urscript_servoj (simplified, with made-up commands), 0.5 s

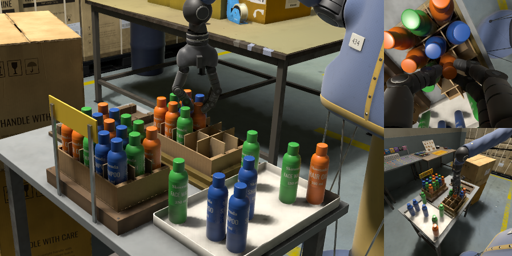R joints 126 33 -121 122 -66 22 15, 634 -141 174, -4 0 -100, -94 35 4, 17, tips 0 -20 176, 15 19 178, -15 19 178. Torso joints 605. Base. Camera 1288 1063 706, -43 -81 -40, -89 46 3
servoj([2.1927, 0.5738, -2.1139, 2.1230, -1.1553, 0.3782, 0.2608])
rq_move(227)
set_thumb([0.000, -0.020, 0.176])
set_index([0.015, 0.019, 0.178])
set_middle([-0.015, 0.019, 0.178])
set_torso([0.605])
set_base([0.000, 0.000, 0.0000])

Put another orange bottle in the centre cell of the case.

servoj([2.2191, 0.5785, -2.0961, 2.1370, -1.1675, 0.3808, 0.2690])
rq_move(204)
set_thumb([0.000, -0.027, 0.177])
set_index([0.015, 0.026, 0.178])
set_middle([-0.015, 0.024, 0.178])
set_base([0.000, 0.000, 0.0002])
